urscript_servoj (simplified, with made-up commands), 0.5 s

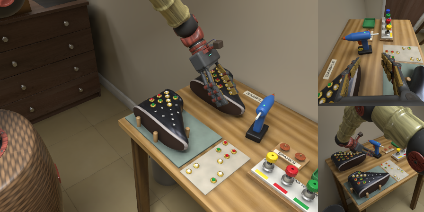R joints -12 52 13 72 -59 54 -54, 795 -33 137, 24 -66 -71, -95 -32 -2, 72. Torso joints 265. Camera 226 -577 694, 38 68 -63, 88 -48 0
servoj([-0.2108, 0.9034, 0.2238, 1.2629, -1.0364, 0.9424, -0.9471])
rq_move(116)
set_torso([0.265])

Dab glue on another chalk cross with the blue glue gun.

servoj([-0.1982, 1.0983, 0.2404, 1.0886, -1.3841, 1.0826, -0.8019])
